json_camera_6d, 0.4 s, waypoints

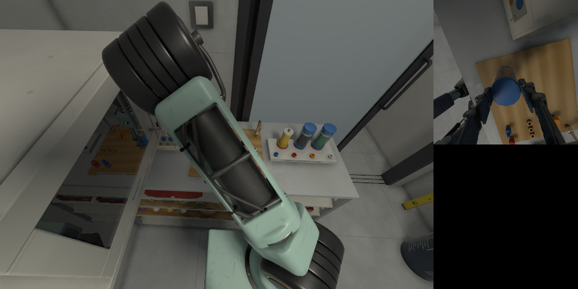R -67 -13 769, 1 61 79, 7 -79 61, 56. Base. Camera 760, 0 -61 -79
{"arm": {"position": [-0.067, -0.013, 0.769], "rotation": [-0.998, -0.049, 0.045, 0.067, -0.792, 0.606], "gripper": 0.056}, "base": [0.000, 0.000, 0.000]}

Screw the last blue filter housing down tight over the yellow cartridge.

{"arm": {"position": [-0.009, -0.057, 0.731], "rotation": [-0.861, 0.406, -0.305, -0.508, -0.682, 0.527], "gripper": 0.052}, "base": [0.000, 0.000, -0.001]}
